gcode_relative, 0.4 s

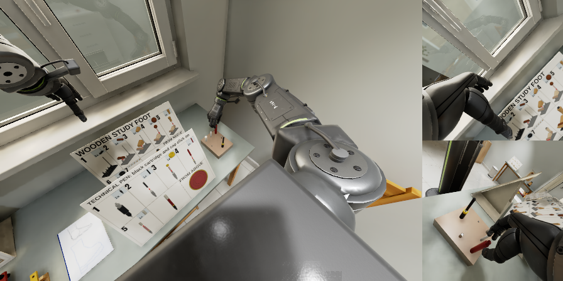R 516 -372 116, -1 0 -100, -32 95 1, 24, tips 13 21 104, 20 58 105, 5 58 105, -9 34 56, -18 33 50. L 564 75 442, 0 0 -100, -100 0 0, 81, tips 13 10 103, 18 -89 104, 3 -90 105, -11 -90 102, -24 -88 86. Base. Head -36 55. Camera 113 -44 710, 46 -34 -82, -59 -81 0

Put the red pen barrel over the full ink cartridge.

T1 G91 G1 X0.7 Y-0.7 Z-8.0 A0.0 B0.0 C0.0 S24.6
T2 G91 G1 X0.1 Y0.3 Z-0.1
